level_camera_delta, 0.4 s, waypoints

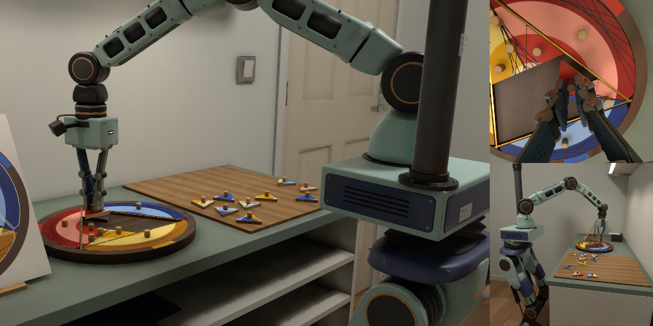R -312 342 1092, 0 100 0, -93 0 36, 11. Base. Camera 410, 1 22 98, 100 -4 0

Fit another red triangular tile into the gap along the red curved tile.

R497510498500499501496 B500500500
